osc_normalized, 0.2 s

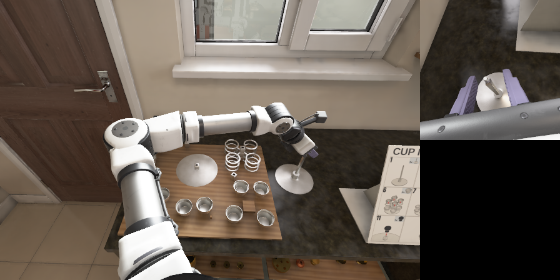R 612 -456 165, 2 -71 -71, -100 -3 -1, 42. Base. Head -15 43. Camera 250 -22 635, 71 -19 -68, -26 -97 0

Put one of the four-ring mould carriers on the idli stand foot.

[0.001, 0.051, 0.049, 0.000, 0.000, 0.000, 0.24, 0.000, 0.000, 0.000, 0.000, 0.000]
